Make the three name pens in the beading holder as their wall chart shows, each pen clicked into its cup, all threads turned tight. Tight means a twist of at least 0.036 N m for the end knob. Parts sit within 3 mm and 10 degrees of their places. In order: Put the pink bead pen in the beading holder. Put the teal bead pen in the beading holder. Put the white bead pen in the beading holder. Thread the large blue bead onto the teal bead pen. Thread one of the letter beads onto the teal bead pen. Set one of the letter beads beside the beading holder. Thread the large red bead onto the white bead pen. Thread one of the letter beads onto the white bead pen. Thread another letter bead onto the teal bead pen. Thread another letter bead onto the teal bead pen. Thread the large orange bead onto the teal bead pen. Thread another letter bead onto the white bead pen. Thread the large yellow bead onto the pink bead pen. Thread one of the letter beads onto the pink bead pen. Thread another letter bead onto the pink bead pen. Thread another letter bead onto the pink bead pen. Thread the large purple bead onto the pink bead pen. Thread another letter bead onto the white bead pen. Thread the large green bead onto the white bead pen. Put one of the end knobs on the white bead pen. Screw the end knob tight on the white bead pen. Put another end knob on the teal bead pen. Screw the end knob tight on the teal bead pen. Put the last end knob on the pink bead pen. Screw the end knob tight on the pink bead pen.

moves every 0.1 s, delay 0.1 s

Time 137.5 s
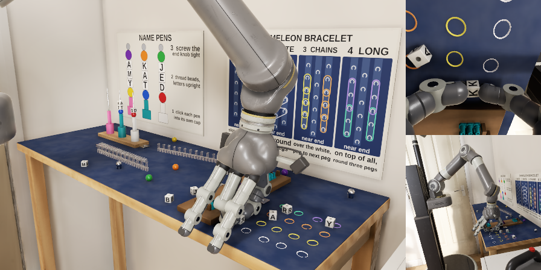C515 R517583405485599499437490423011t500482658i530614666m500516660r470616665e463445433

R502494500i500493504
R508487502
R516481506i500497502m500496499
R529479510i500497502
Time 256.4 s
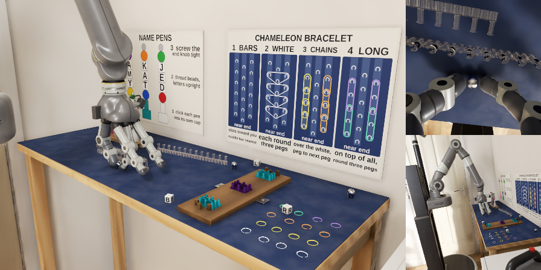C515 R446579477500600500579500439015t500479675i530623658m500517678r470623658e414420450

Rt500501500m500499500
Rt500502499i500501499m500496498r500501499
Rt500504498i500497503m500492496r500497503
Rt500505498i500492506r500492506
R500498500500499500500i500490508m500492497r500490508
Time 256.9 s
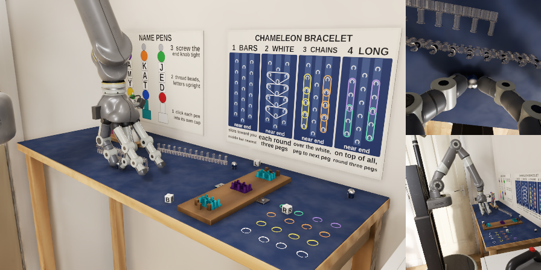C515 R446579477500600500579500439011t500481675i530621660m500515677r470621660e414420450

R501493500500497500500
R502482501500491500500i500492505r500492505
R502471502500482500500i500492505r500492505
R503463504500471500500i500493504r500493505
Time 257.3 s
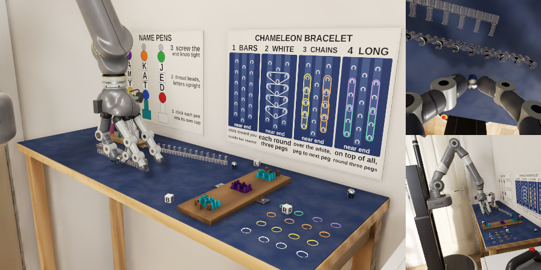C515 R446574477500600501585500447011t500481675i530610669m500515677r470610668e413418447

R504459506500462500500i500492505r500492505
R504459508499457500500i500492504m500493498r500494503
R505461510499455500500r500499500
R504463513499454501500i500496502r500499500
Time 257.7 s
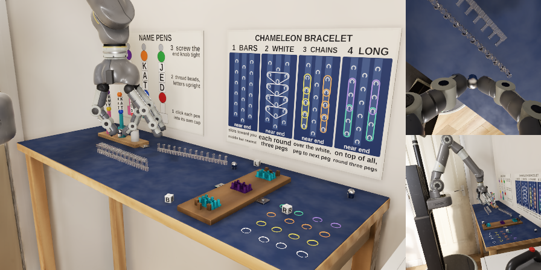C515 R448556480500600501600500504011t500481675i530600674m500515677r470601674e408410434

R503464517499454501500i500495502r500496502
R502467521499454500500
R501470525500454500500
R501475529500455501500r500497501
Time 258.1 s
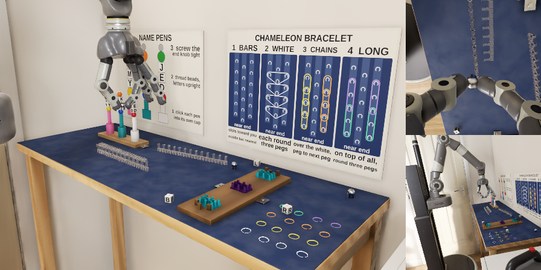C515 R449540488500600500572500569011t500481675i530595676m500515678r470599675e407407426

R500480532499455500500
R499486536500454500500
R498492539500454500500r500498501
R498497539500455500500
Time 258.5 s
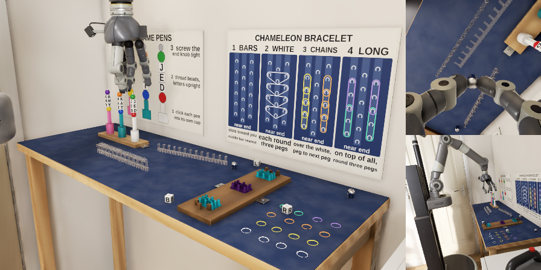C515 R448532503500600500510500599011t500481675i530595676m500515678r470596676e409408429

R497501539500455500500
R497505539500454500500
R498507539501455500500
R499508535501460500500
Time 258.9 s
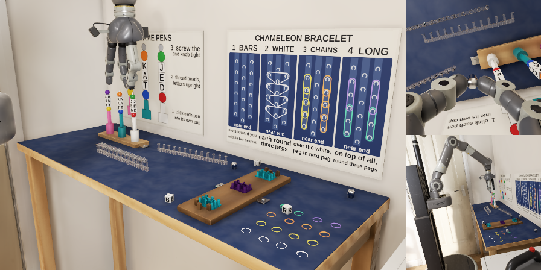C515 R446533520500600499443501582011t500481675i530595676m500515678r470595677e415414439

R500507529501466500500
R500505519501477500500
R501504510501488500500
R500502505501494500500
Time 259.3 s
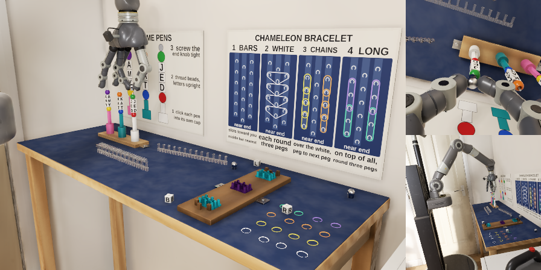C515 R446536531500600499413500550011t500481675i530595676m500515678r470595677e421421447

hold
hold
hold
hold
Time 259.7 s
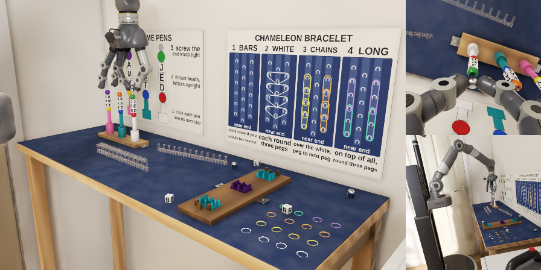C515 R446536532500600500411500547011t500481675i530595676m500515678r470595677e422422448

hold
R500500499
R500502499
R500503500
R500503500
R500503500
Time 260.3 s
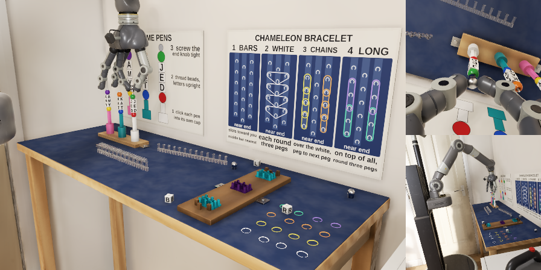C515 R446537532500600500412500547011t500481675i530595676m500515678r470595677e422422448

R500503500
R500502500
hold
hold
